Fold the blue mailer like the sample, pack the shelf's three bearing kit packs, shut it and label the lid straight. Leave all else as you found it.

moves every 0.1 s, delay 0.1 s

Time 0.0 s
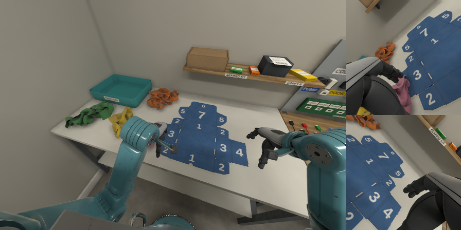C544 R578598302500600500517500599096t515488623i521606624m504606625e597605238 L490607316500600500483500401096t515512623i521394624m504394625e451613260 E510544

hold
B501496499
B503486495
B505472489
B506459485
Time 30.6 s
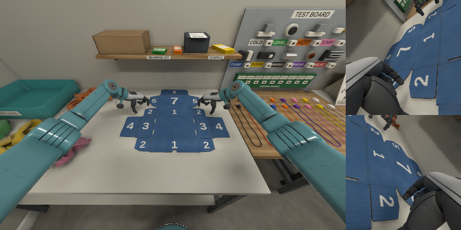C544 R550616381491599511425486564048t515502625i516588623m506543574e584569292 L455615382509599511424514437047t516496624i516412623m506456574e421568294 E500544

R500502500t500505493i500496492 L500502500t499496493i499504493
R500502500t499504493i499498495 Lt500497494
Rt500505491i500497493 L500502500t500495491i500504493
R501502500t500505493i500499499 Lt500494498i500504499m500500499
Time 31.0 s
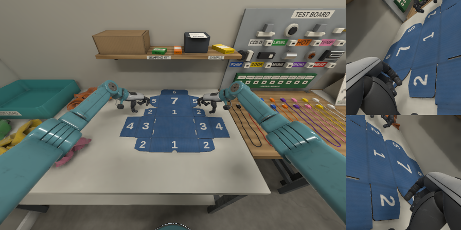C544 R550616381491599511425486564039t515509617i515582614m506543574e584569292 L455616382509599511424514437039t515490616i515417615m506456574e421568294 E500544

Rt500506499i500494499m500500499 L500502500t500499498i500500498m500500501
R500502500t500503496i500497496m500500501 L500502500t501497496i501502497m500500501
Rt501503495i501497495m500500501 L500502500t500495498i501505498m500500499
R500502500i501498497 Lt500501499i500500499m500500499
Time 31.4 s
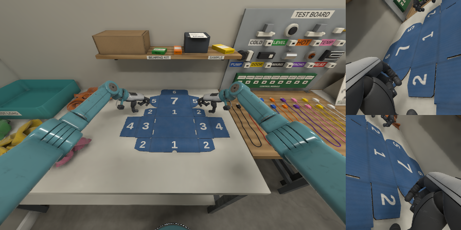C544 R551617381491599511425486564030t515515611i516577610m506543574e584570292 L455617382509599511424514437032t516485611i516421611m506456575e422568294 E500544

R500502500t500502497i500497499 L500502500t500498496i500503497
R500502500t500504499i500496500 Lm500500501
R500502500t501505499i501495499 L500502500t501494497i501503498
Rt501505500i501496500 Li501504499
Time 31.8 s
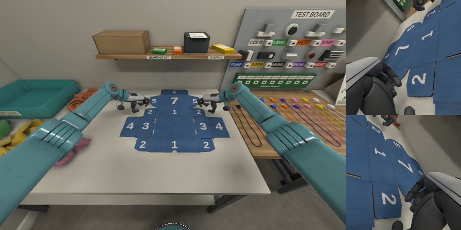C544 R551618381491599511425486564025t516519607i516574608m506543575e583570292 L455617382509599511424514437027t516483607i516424608m506456574e422568294 E500544

R500501500 L500501500t501496500i501505500
R500501500t500502500
Lt500498500
Rt500497500i500499500
Rt500500499i500496499m500500498 Lt500499500
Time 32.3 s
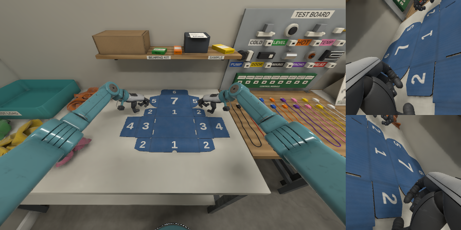C544 R551618381491599511425486564019t517523606i517570608m506543575e583570292 L455618382509599511424514437020t517477607i517430608m506456575e422568294 E500544

R500503500t500499500i500499500m500500499 L501503500t500500499i500503499m500500499
R502510500t500502500i500501500 L503510502t500501500i500501500
R503515501m500500501 L505515503t500499500m500500499
R502514501 L505513503i500499500m500500501
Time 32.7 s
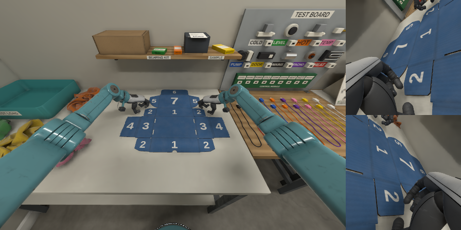C544 R551621381491599511425486564019t517523606i517569608m506543574e583570292 L456621383509599511424514437019t517477606i517431607m506456574e424569294 E500544

R499509501 L505509502m500500501
R495504501 L506505501
R492504501 L509504500
R490504500 L509503500t501501500
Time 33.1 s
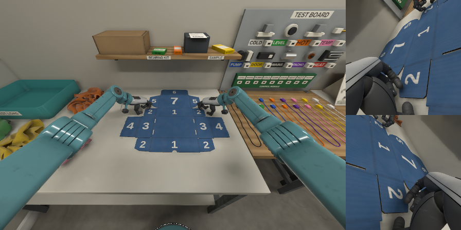C544 R550624382491599512425486564018t516524606i517570608m506543574e579570294 L459623384509599512424514437018t516476606i517430607m506456575e429568296 E500544

R491504500500501500500 L508503500
L505503500
R496503500500500500500t502500501 L504502500t502500501
R496501500t503500501 L503500500
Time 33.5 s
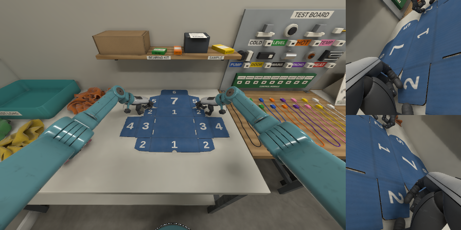C544 R548623382492599512425486565018t515524606i517570608m506543574e579571293 L460623384508599512424514437019t515477606i517430607m506456575e429568296 E500544

R496498500501500500500 L503497500501500500500
R496495499t504500501 L503494500t504499500
R496491499502500499500e509499498 L504490500502500501500
R495487500t504502500 L505487499502500501500
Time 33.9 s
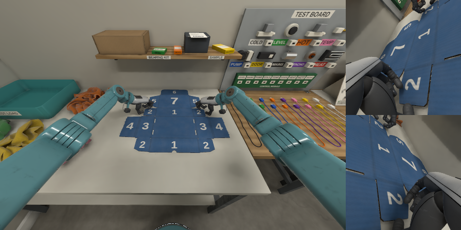C544 R548622382493599513425486565020t516522608i517570608m506543574e581572292 L461622383508599513424514437020t516478608i517430607m506456575e427569295 E500544

R494485500502501499500t504503499 L507486499502500501500t504497498
R491485500502501498500 L509486499502499501500
R488484500503501498500t504504498 L512484500503499502500e492497499
R485484500503500498500t504505497 L515484500503500502500t504496498
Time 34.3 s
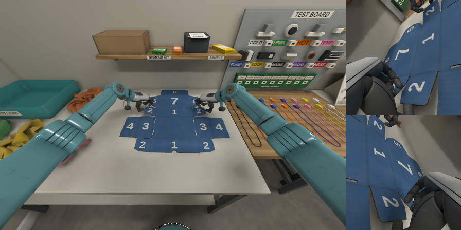C544 R547616382496599516425487565021t516521608i517570608m506543574e584571292 L462616384505599516424514437020t516478607i517430607m506456575e424570294 E500544

R481485500503500498500t504506497 L518485500503500502500
R477488500502501499500 L521489500502499502500t503496499
R474491501501502500500t504506499 L524491500501498501500
R473495502500505501500t503505499 L527495501500494499500
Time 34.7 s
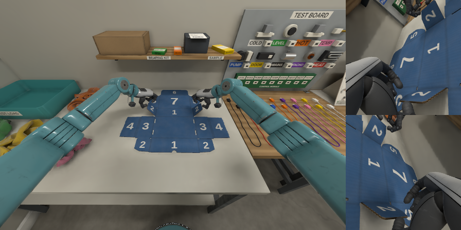C544 R540609383499598520425486565018t517523604i517570608m506543574e585569293 L468608384501598520424514437018t517476604i517430607m506456575e423568295 E500544

R472500503499509501500 L527499502498490498500
R473505503498512502500t501502502 L526504502498488498500
R475509503498514502500t500500503 L524509503498487498500t500500502
R477511503498514502500t499498503 L523513502498487498500t499501503
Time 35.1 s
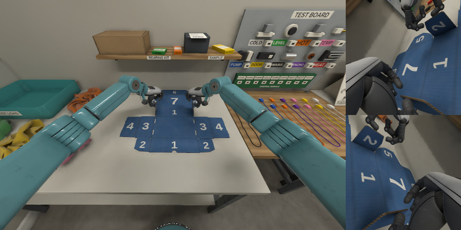C544 R528609383500598517437486577014t519528604i517570608m506543574e578569294 L480608384501598517436514425016t519474605i517430607m506456575e429567295 E500544

R479510502499513503500t499498503 L522511501499487498500t499502503
R482513501499513503500t499497503 L518513501499487498500t499502502
R485516501499512502500 L515516501499487498500
R487516501499511502500t499498501 L513516501499488498500t499502501
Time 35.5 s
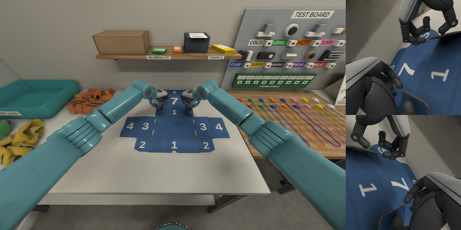C544 R521613384499599515452486586017t518525607i517570608m506543574e572571294 L488612384501599516449514415017t518475607i517430607m506456575e435569296 E500544

R489516501499511502500 L510516501499490498500
R492516501499510502500t499499500 L508516501499491498500t499501500
R499506501500504500500 L500507500500496499500
R513481499502491498500t500499499 L487481499502509502500
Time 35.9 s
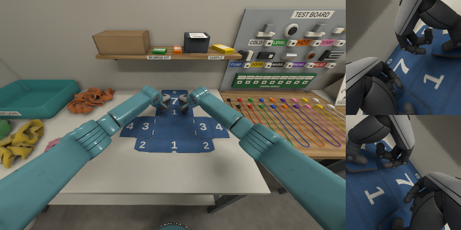C544 R517620384498599514465487593018t517523608i517570608m506543574e566574294 L492619385502599514462514408019t517477608i517430607m506456575e442571295 E500544

R526461496502480496500e537485502 L474461496502520504500t500500499
R535458489502476496500t500500499e545483499 L466458490502524504500e454485500
R537469480501477498500 L463469481501523502500
R536483466500480500500 L463483468500519500500
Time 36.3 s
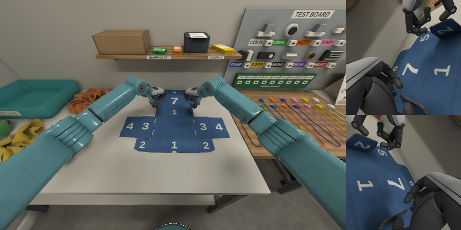C544 R528605381499599517441486580019t517523607i517570608m506543574e578569294 L480605382501599517439514422019t517477607i517430607m506456575e429568295 E500544

R534495456498483501500 L465494457499516499500
R532499452498485501500 L466499452498515499500
R530502451498487502500 L468502451497514498500
R527507450497488502500 L472508450497512498500
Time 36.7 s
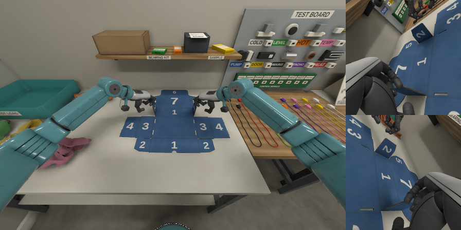C544 R542603363495599515424486564019t517523607i517570608m506543574e599572284 L466602364506599515423514438019t517477607i517430607m506456575e407570286 E500544

R522514449497490502500 L478514450497510499500
R514522450498494501500 L485522451498506499500e467505465
R508529451e528503463 L492529451498503499500
R504532452498499501500 L495533452
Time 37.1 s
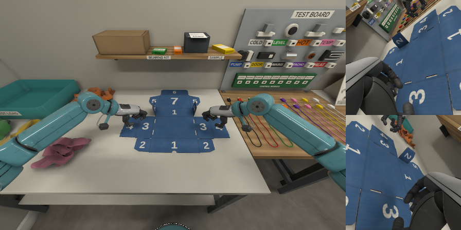C544 R550610342491599513418486555019t517523607i517570608m506543574e614575269 L458609343509599512417514446019t517477607i517430607m506456575e391573272 E500544

R503528460 L496528460
R501515478 L498515478
R500504493
L500501500
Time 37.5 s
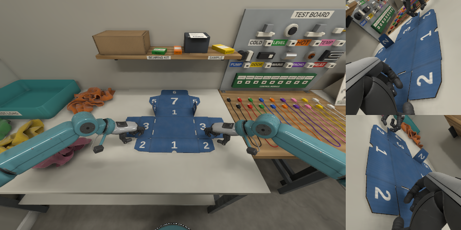C544 R551619328490599511418486555019t517523607i517570608m506543574e622575257 L457619330510599511417514447019t517477607i517430607m506456575e383575260 E500544

L500500500
R500503500 L500503500
R499511499 L500511500
R498516498 L502516499
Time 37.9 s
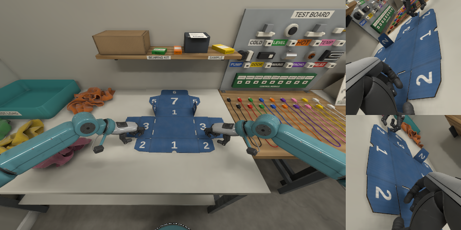C544 R550621328490599511418486555019t517523607i517570608m506543574e622576256 L457621330510599511416514447019t517477607i517430607m506456575e384576260 E500544

R495513499 L505512499
R492507500 L508506499
R490505500 L511504500
R490504500t501500501 L510504500t501500500
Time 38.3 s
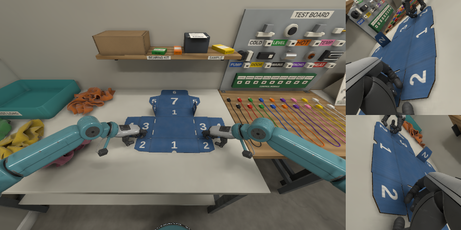C544 R548624328490599511418486555018t516524606i517570608m506543574e621578257 L459623330510599511416514447018t516477606i517430607m506456575e385578260 E500544

R493504500 L506503500t501500501
R495503499t502500501 L504502500
R496501499 L503500500t503499501
R496498500500501500500t503501501 L503497500
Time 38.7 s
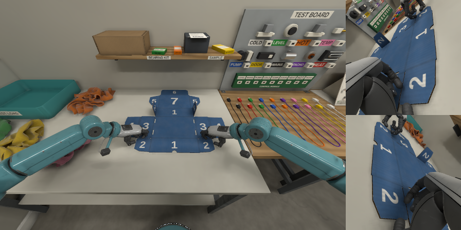C544 R547623328491599511418487555019t515523606i517570608m506543574e620578258 L460623330509599511416513447019t515477606i517430607m506456575e386578261 E500544

R496494500501501500500t504501501 L504494500501500500500
R495491499502500500500 L504490500502500500500
R495488499502500500500t504503499 L505487499502500500500t504497499
R494486500502501499500t504504498 L506486499502499501500
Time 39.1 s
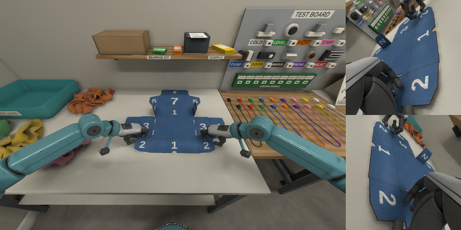C544 R547621328492599512418487555021t516521608i517570608m506543574e620578258 L461620330508599512416514447020t516479608i517430607m506456575e386578261 E500544

R491484500503501499500t504505498 L509485499503499501500t504496498
R488483500503500499500t504506498 L512484499503500501500t504495497
R485484499503500499500t504506497 L515484499503500501500t504494497
R482486500503501498500t504507497 L518485500503499501500
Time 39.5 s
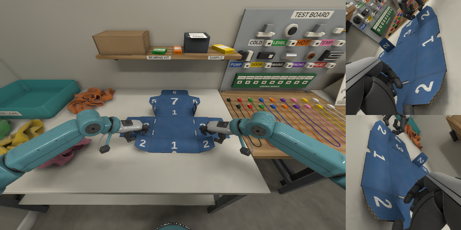C544 R545614328495599516418487555021t516520607i517570608m506543574e620577260 L463614330506598517416514448021t516479607i517430607m506456575e386577263 E500544

R478487500503501499500t505507498 L522487500503499501500t504494498
R475491501502503500500t504507498 L524491500502497501500t504494499
R473495502499507501500t504506499 L526495501499493500500
R473500503498511501500 L526499502498489499500t503497502
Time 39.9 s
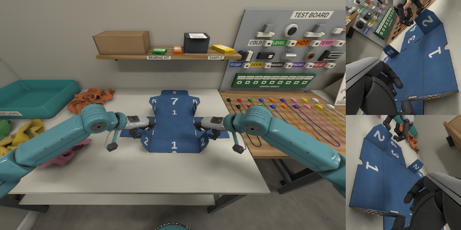C544 R536607329497598520419486557016t518526603i517570608m506543574e616578265 L471607330503598520417514445015t518474603i517430607m506456575e390577268 E500544

R474505504498515501500t502502502 L525504503498485498500t502500503
R476508504498517502500t500499503 L524508503498483498500t500502504
R477509503499517503500t499498504 L523510503498483497500t499503503
R480510502499517502500t499497503 L520510502499483497500t498503502
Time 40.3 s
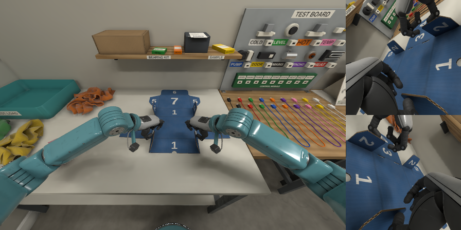C544 R526609329498599517434487574014t520528605i517570608m506543574e606584270 L482608330502599517431514428015t520473606i517430607m506456575e400583273 E500544

R482513502499516502500t498497503 L518513501499484498500t498503502
R485515502499515502500t498497502 L515515501499485498500t498502501
R488516501499514502500t498497502 L512516501499486498500
R490516501499513502500 L510516501499487498500t499501500
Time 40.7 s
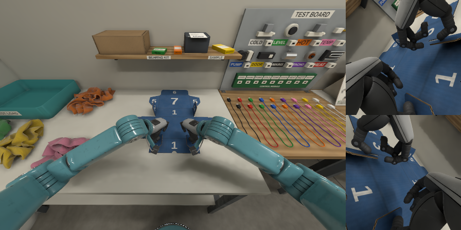C544 R519615330499599515453486587017t518525608i517570608m506543574e595592272 L489614331502599515450514414018t517476607i517430607m506456575e411591274 E500544

R493516501499512502500t499498500 L508516501499488498500e514510497
R500506500500505501500 L500506500500495500500
R512481499502488498500t500500499 L488481499502512502500t500500499
R525462499502475496500t500500499 L474462500502525503500
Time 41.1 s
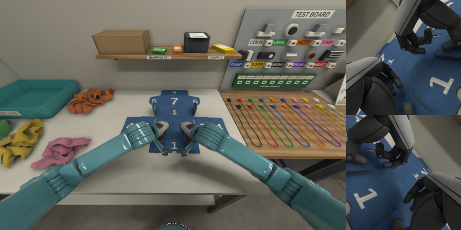C544 R517618330499599514462486592019t516523608i517570608m506543574e589596270 L490618331502599515459514410018t517477607i517430607m506456575e416594273 E500544

R538460500502470497500t500500499e553458501 L462460502502530503500
R547469504501472498500t500501499e554457491 L453469506501528502500
R555482512499477500500e546464483 L446482513499523500500
R558494520498481502500 L442495521498518498500
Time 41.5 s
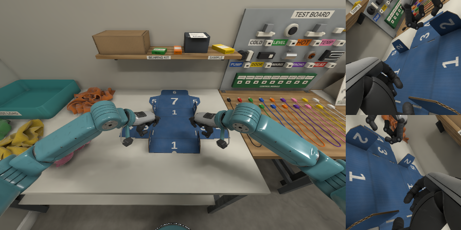C544 R534604331497599516429487569019t517523607i517570608m506543574e608582270 L473604333504599516427514433018t517477606i517430607m506456575e397581273 E500544

R558504524497485503500 L442505526497515498500
R555513527497489503500 L446512529497512498500
R550523530498493502500 L452522531498508498500
R544530531498495501500 L457530532498505498500
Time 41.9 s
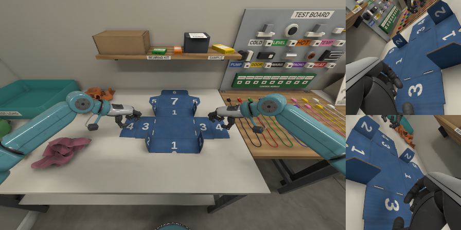C544 R558607342490599511417486555018t517524607i517570608m506543574e619573264 L450606344510599511415514448018t517477606i517430607m506456575e387572268 E500544

R542533532497496501500 L459534534497503499500
R535529528498498501500 L466529529498502499500
R519517515 L481517515
R506505504500500499500 L494505504
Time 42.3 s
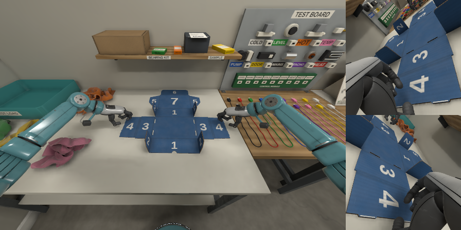C544 R573619353487599507415485551018t517524607i517570608m506543574e613575270 L435619356513599507414515452018t517477606i517430607m506456575e393575273 E500544

hold
hold
R500509499 L500508499
R499515499 L501514498
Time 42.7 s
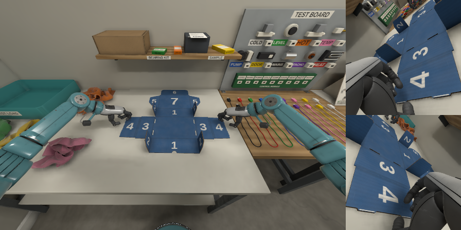C544 R574620354488599507415486551018t517524607i517570608m506543574e612575271 L434619356513599507414515452018t517477606i517430607m506456575e394575274 E500544

R496513499 L505513499
R493508500 L508508500
R491505500 L510504500
R489505500 L511504499
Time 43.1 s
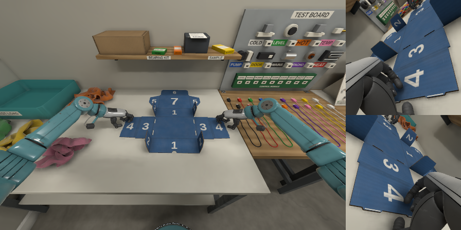C544 R572624354488599508415486551018t516524606i517570608m506543574e611577271 L436624356512599508414515452018t516476606i517430607m506456575e395577274 E500544

Rt502500501 L508503500t501500501
R496504499
R496502499 L503501500t502500501
R496499499t503500501 L503498500500500500500
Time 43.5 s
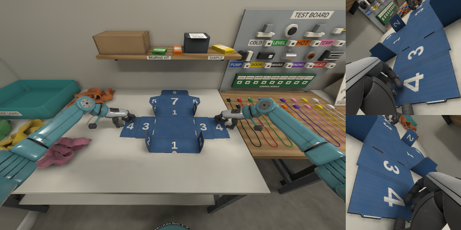C544 R571624354489599507415487551018t515523606i517570608m506543574e610578271 L438623356512599507414514452019t515477606i517430607m506456575e396577275 E500544

R496495499501500500500 L504494500501500500500t503499500
R496491499502500499500t504501500 L504490499502500500500
R496487500503500499500 L505487499502499501500
R494485500503501499500 L507485500503499501500
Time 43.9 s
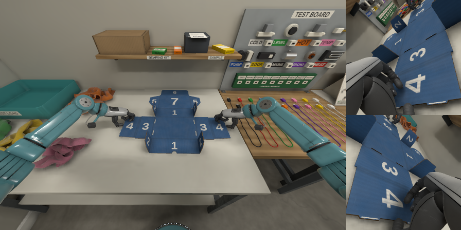C544 R570621354490599509415487551020t516522608i517570608m506543574e611577270 L438620356511599509414514452020t516478608i517430607m506456575e395576274 E500544

R491483500503501499500t503503499 L509484500503500501500t503497498
R488483500503500499500t503504498 L512483500503500501500
R485483500504500499500 L515483500504499502500t503496498
R482484500504501498500t503505498 L519484500504499502500
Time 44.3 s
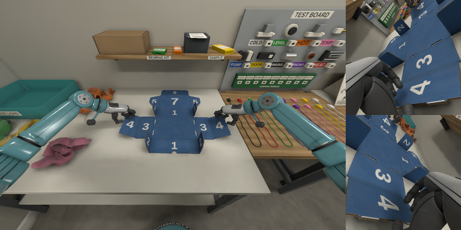C544 R568614354493599514415487551021t517521608i517570608m506543574e613575270 L441613356508599514414514452020t516478607i517430607m506456575e393575273 E500544

R478486501503501498500t503506498 L522487499503499501500t503495498
R475490501503501499500t503506498 L524490500503500501500
R474495501t503506499 L525495500
R475499501t502506500 L525498500
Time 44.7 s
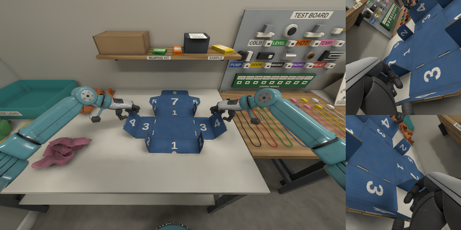C544 R560607355495598519415486551019t517523604i517570608m506543574e613574272 L448607357505598519414514452017t517476604i517430607m506456575e393573275 E500544

R476502501 L524501500
R477505501t501502502 L523504500t502499502
R479507502t500500503e493502507 L521506501t501500503
R482508502t499497504 L518507501t501502503e506502505
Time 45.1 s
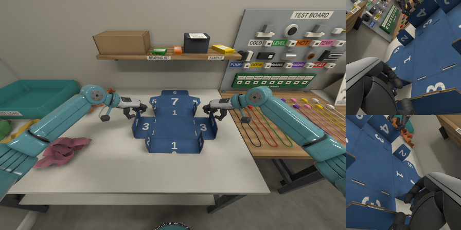C544 R551605355495598519415486551013t520529603i517570608m506543574e610575274 L458605356506598519414514452014t519472603i517430607m506456575e397574278 E500544

R488507501t498495504 L512507501t500504504
Rt498495504 Lt499505505
R507499499 L492500500t498504504
R519497499t499498501 L481497499t498503502
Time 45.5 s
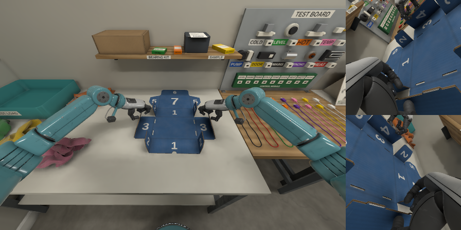C544 R547607354495598519415486551017t517524607i517570608m506543574e608575275 L462606356505598519413514452018t519476607i517430607m506456575e399574279 E500544

R525497500 L476498500
R526499500500499500500 L475499500t499500500
R528500499500496501500 L472499500500503498500t500499499
R528499498501493503500t500502499 L471499498501507497500t500497498i500501500
